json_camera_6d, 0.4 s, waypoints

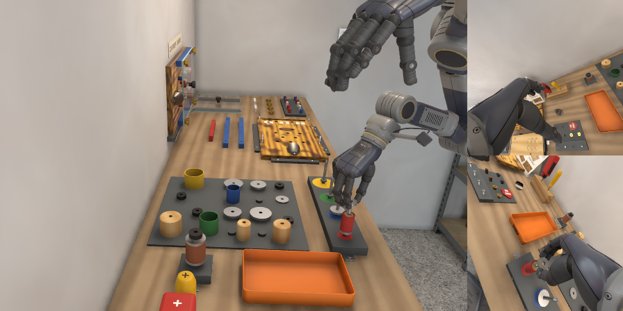R 275 104 907, -4 91 41, -85 19 -49, 22, tips 15 28 124, 24 64 125, 7 66 125, -10 41 58, -21 41 53. L 189 -106 528, -3 91 41, 97 -7 23, 96, tips 15 12 123, 21 -106 124, 4 -106 125, -13 -107 122, -28 -104 102. Base. Camera 574, 4 -91 -41
{"right": {"position": [0.275, 0.104, 0.907], "rotation": [0.525, 0.364, -0.769, -0.850, 0.185, -0.493], "gripper": 0.022, "thumb": [0.015, 0.028, 0.124], "index": [0.024, 0.064, 0.125], "middle": [0.007, 0.066, 0.125], "ring": [-0.010, 0.041, 0.058], "little": [-0.021, 0.041, 0.053]}, "left": {"position": [0.189, -0.106, 0.528], "rotation": [-0.243, -0.403, 0.882, 0.970, -0.070, 0.235], "gripper": 0.096, "thumb": [0.015, 0.012, 0.123], "index": [0.021, -0.106, 0.124], "middle": [0.004, -0.106, 0.125], "ring": [-0.013, -0.107, 0.122], "little": [-0.028, -0.104, 0.102]}, "base": [0.000, 0.000, 0.000]}

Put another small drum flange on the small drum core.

{"right": {"position": [0.275, 0.110, 0.909], "rotation": [0.525, 0.364, -0.769, -0.850, 0.185, -0.493], "gripper": 0.007, "thumb": [0.016, 0.034, 0.123], "index": [0.024, 0.062, 0.125], "middle": [0.006, 0.063, 0.124], "ring": [-0.011, 0.042, 0.058], "little": [-0.021, 0.040, 0.054]}, "left": {"position": [0.189, -0.106, 0.528], "rotation": [-0.243, -0.403, 0.882, 0.970, -0.070, 0.235], "gripper": 0.096, "thumb": [0.015, 0.012, 0.123], "index": [0.021, -0.106, 0.124], "middle": [0.004, -0.106, 0.125], "ring": [-0.013, -0.107, 0.122], "little": [-0.028, -0.104, 0.102]}, "base": [0.000, 0.000, 0.000]}
